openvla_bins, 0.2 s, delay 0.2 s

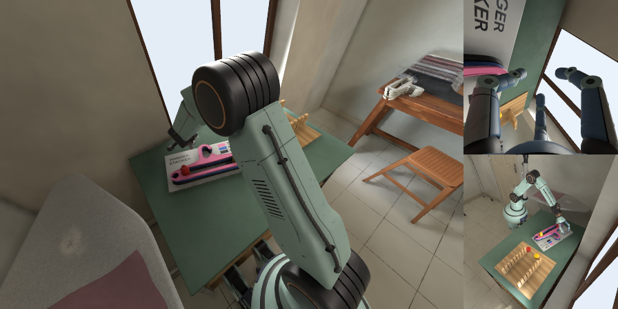R -201 -94 807, -16 -10 98, -17 -98 -13, 54, tips 0 -35 147, 31 18 147, -30 17 146. Base. Camera 668, 0 -66 -75

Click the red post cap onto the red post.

132 133 123 116 99 71 97 128 128 128 128 128 128 128 128 128 128 128 128
